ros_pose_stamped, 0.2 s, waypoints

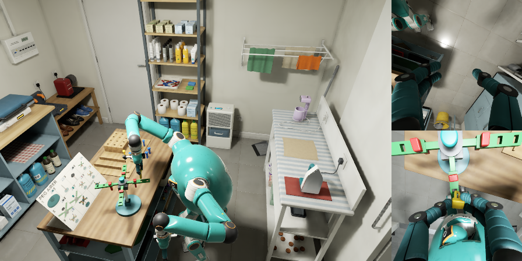R 350 -31 1127, 3 -2 -100, -16 -99 1, 16, tips 0 -17 145, 12 14 146, -12 18 147. L 295 466 1042, 1 1 -100, 16 99 1, 59, tips 0 39 145, 12 -37 146, -12 -37 146. Base. Camera 322 1119 2201, -23 -78 -58, -96 29 -2
right_pose: {position: {x: 0.3498, y: -0.0305, z: 1.1267}, orientation: {x: 0.997, y: -0.079, z: 0.015, w: 0.009}}
right_gripper: {position: 0.0158}
right_thumb: {thumb_x: 0.0000, thumb_y: -0.0166, thumb_z: 0.1450}
right_index: {index_x: 0.0115, index_y: 0.0142, index_z: 0.1459}
right_middle: {middle_x: -0.0115, middle_y: 0.0185, middle_z: 0.1465}
left_pose: {position: {x: 0.2949, y: 0.4657, z: 1.0420}, orientation: {x: 0.081, y: 0.997, z: 0.004, w: 0.005}}
left_gripper: {position: 0.0592}
left_thumb: {thumb_x: 0.0000, thumb_y: 0.0389, thumb_z: 0.1454}
left_index: {index_x: 0.0115, index_y: -0.0375, index_z: 0.1463}
left_middle: {middle_x: -0.0115, middle_y: -0.0375, middle_z: 0.1463}
base: {forward: 0.0000, left: 0.0000, turn_left: 0.000}

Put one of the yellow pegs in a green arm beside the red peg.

right_pose: {position: {x: 0.3496, y: -0.0236, z: 1.1218}, orientation: {x: 0.997, y: -0.076, z: 0.016, w: 0.004}}
right_gripper: {position: 0.0003}
right_thumb: {thumb_x: 0.0000, thumb_y: -0.0115, thumb_z: 0.1436}
right_index: {index_x: 0.0115, index_y: 0.0147, index_z: 0.1460}
right_middle: {middle_x: -0.0115, middle_y: 0.0087, middle_z: 0.1435}
left_pose: {position: {x: 0.2949, y: 0.4651, z: 1.0418}, orientation: {x: 0.081, y: 0.997, z: 0.004, w: 0.005}}
left_gripper: {position: 0.0597}
left_thumb: {thumb_x: 0.0000, thumb_y: 0.0391, thumb_z: 0.1455}
left_index: {index_x: 0.0115, index_y: -0.0378, index_z: 0.1463}
left_middle: {middle_x: -0.0115, middle_y: -0.0378, middle_z: 0.1463}
base: {forward: -0.0001, left: 0.0000, turn_left: 0.000}
